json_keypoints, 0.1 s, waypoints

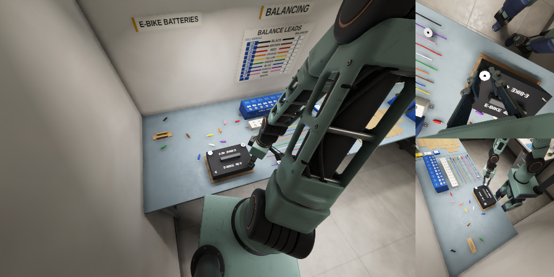R 314 -47 105, 0 0 -100, -89 46 0, 23. Base. Camera -9 143 753, 56 6 -83, 10 -99 0
{"arm": {"points": [314.1, -46.7, 224.9, 333.3, -56.6, 104.9, 295.0, -36.5, 104.9]}, "base": [0.0, 0.0, 0.000]}

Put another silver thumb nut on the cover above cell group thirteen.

{"arm": {"points": [313.9, -45.4, 224.9, 320.6, -59.3, 104.9, 307.5, -31.8, 104.9]}, "base": [-0.2, 0.6, 0.001]}
